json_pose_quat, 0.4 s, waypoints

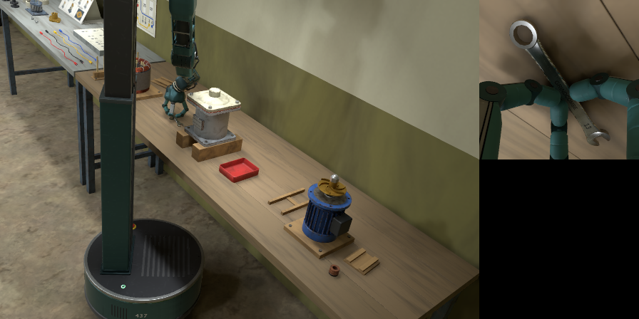R 84 367 -1, -5 -2 -100, 76 -65 -3, 8, tips 0 -8 136, 18 10 136, -7 4 136. Base. Camera 43 -1619 986, 16 85 -51, 98 -11 13
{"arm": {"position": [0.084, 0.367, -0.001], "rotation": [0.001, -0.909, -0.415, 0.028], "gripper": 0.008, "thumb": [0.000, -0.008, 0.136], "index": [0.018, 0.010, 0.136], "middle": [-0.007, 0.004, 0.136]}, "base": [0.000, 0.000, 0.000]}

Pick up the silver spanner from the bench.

{"arm": {"position": [0.084, 0.367, 0.017], "rotation": [0.001, -0.909, -0.416, 0.020], "gripper": 0.000, "thumb": [0.000, -0.006, 0.134], "index": [0.013, 0.008, 0.134], "middle": [-0.003, 0.001, 0.134]}}
